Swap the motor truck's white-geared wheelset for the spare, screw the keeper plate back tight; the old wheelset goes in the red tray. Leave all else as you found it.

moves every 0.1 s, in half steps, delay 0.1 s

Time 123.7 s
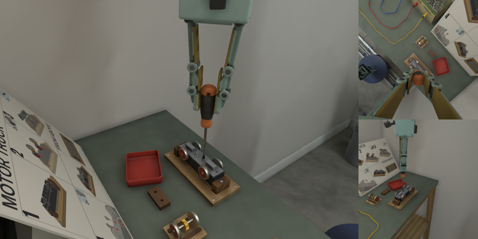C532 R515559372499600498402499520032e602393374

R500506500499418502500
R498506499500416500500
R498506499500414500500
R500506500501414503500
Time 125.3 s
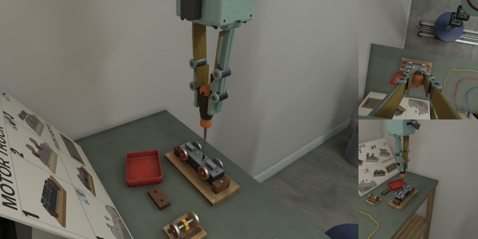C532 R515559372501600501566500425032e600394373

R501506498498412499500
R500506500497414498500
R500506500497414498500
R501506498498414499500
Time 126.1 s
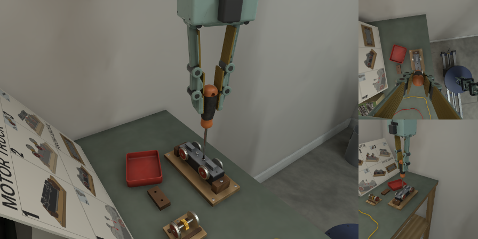C532 R515559372500600502592499539032e601393372

R503506499500416500500
R500506500500416500500
R500506500500416500500
R500506500500428500500
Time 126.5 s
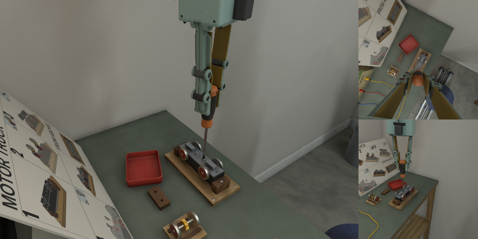C532 R516559372499600502553499585032e601393373

R500506500499458502500
hold
R497506501499496502500
hold
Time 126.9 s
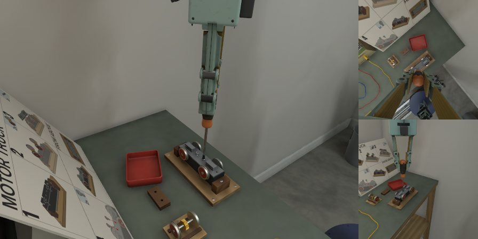C532 R516559372499600501523499597032e602392373

R498504499
R500500500
R500496500499510502500
R500496500500540500500
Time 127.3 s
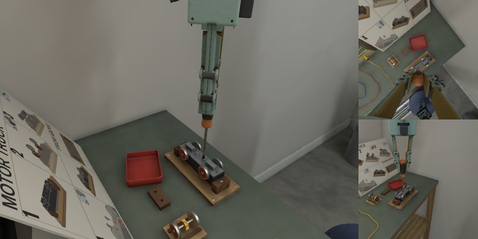C532 R516559372499600502523499597032e602393373

R500498500500566500500
R500500500500578500500
R500500500500582500500
R500498500500580500500
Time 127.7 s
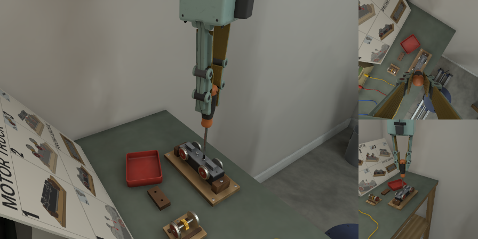C532 R515558372499600502560499580032e602393373

R500500500500582500500
R500500500500584500500
R500500500500584500500
R501500498500584500500
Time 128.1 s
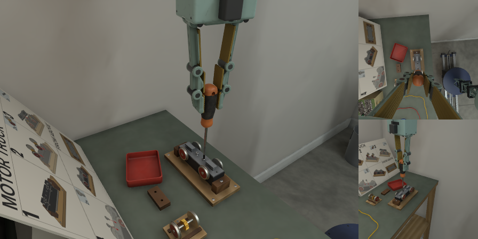C532 R515558372500600502595499530032e601393373

R500500500498582499500
R500500500498582499500
R500500500498584499500
R501502498500584500500
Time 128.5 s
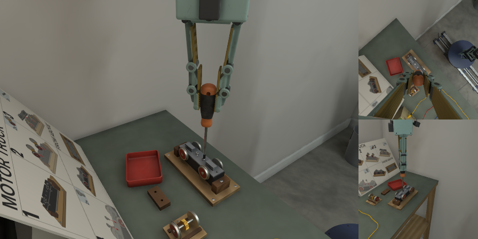C532 R515558372502600501595499468032e601393373

R501502498499584502500
R500502500497584501500
R500502500496584499500
R500502500496584499500
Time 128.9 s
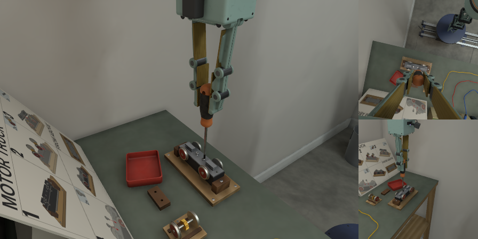C532 R515558372501600501551500414032e601393373

R501502498497584501500
R501502498497584501500
R499500497496584499500
R499500497496584499500
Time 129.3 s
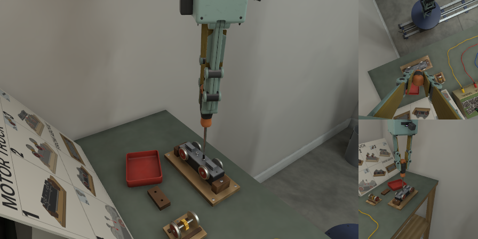C532 R516558372500600500499500400032e601393373

R500500500496582499500
R500502500496582499500
R500502500497582501500
R499502497498580499500
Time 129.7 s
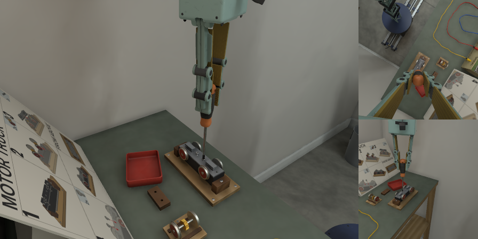C532 R515558372500600499441499420032e601393374

R499502497498580499500
R500502500497580501500
R500502500497580501500
R500502500497580501500
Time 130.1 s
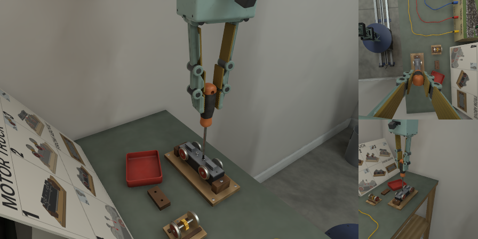C532 R516558372499600499403498475032e602392374

R498502499498580499500
R500502500499578502500
R500502500499566502500
R500506500499536502500
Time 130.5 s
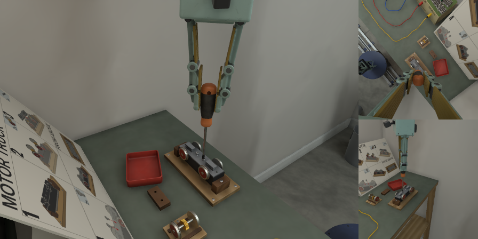C532 R515558372498600500404499527032e602392374

R498510499497498501500
R498508499497458501500
R500508500499432502500
R501508498499420502500
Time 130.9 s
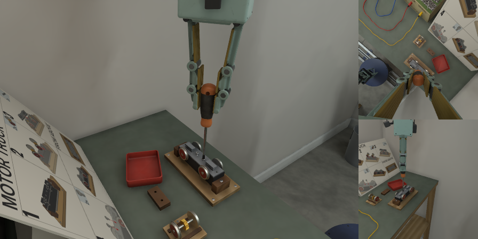C532 R515558372499600499405499530032e602392374

R500508500500418500500
R498508499500416500500
R500508500499416502500
R500508500499416502500
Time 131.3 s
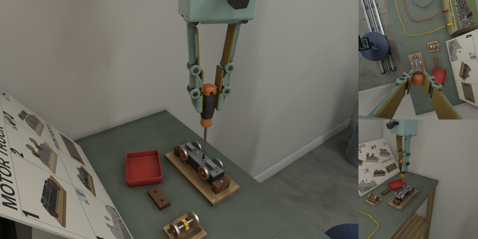C532 R515558372500600499404499471032e601393374

R498508499499416502500
R498508499499416502500
R499508497501414503500
R499508497501414503500
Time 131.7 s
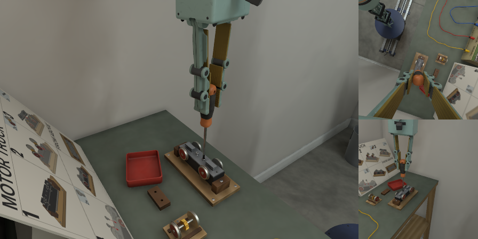C532 R516558372501600498438499422032e601393374

R497508498499416502500
R497508501496416502500
R498508499496416502500
R499508497498414503500
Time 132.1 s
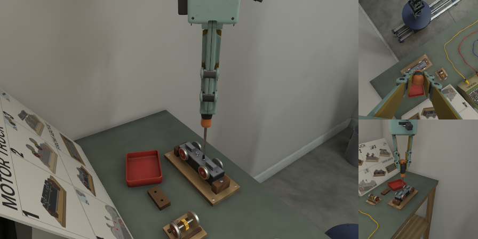C532 R516558372502600500495500400032e600394374

R499508497498414503500
R499508497496414502500
R500508500496412499500
R501508498496412499500
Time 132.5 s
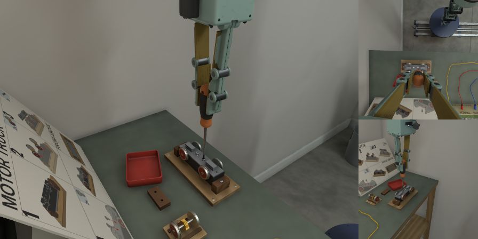C532 R515558372501600501554500416032e601393373

R501508498496414499500
R501508498497414501500
R501508498498414499500
R501506498498414499500
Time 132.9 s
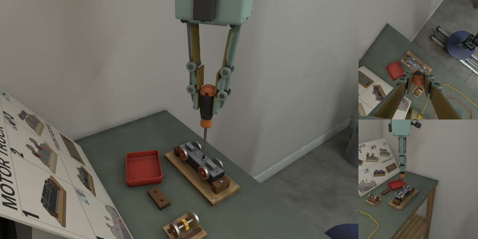C532 R515559372500600501593500464032e601393373

R501506498499412497500
R500506500499412497500
R500506500499414497500
R502506501498414499500
